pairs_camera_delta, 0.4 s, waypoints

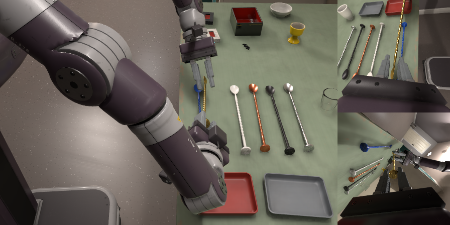R 81 23 752, 11 -48 87, -72 -64 -26, 24. L 103 -78 937, 20 98 -2, -95 20 23, 24. Camera 665, 0 -72 -70

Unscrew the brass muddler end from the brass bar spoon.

R: position x=+0 y=+0 z=+0 rotation rx=+0.2 ry=+0.0 rz=+0.1 grip=-23 | L: position x=+0 y=+0 z=+0 rotation rx=+0.0 ry=+0.0 rz=+0.0 grip=-19
